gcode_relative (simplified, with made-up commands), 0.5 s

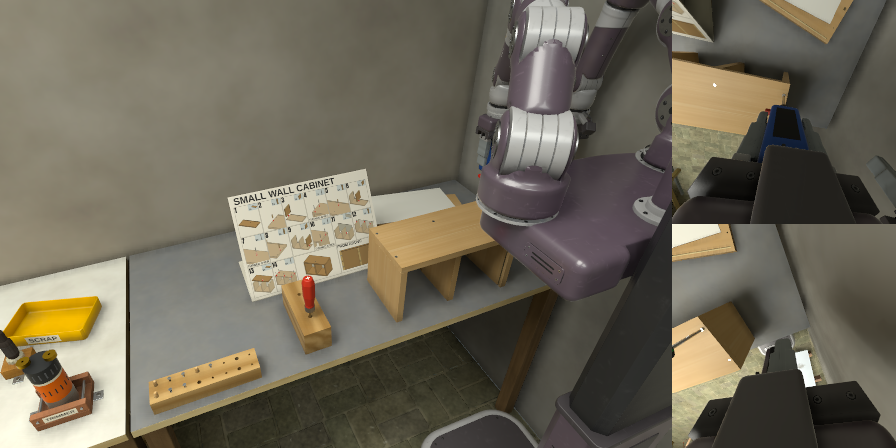R 377 -275 1124, 0 0 -100, -20 -98 0, 0. L 434 -84 1143, 0 0 -100, 3 -100 0, 46. Base. Camera -389 681 1659, 77 -29 -57, -36 -93 -2

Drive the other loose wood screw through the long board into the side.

T2 G91 G1 X0.5 Y0.5 Z-0.6 A0.0 B0.0 C0.0 S36.2
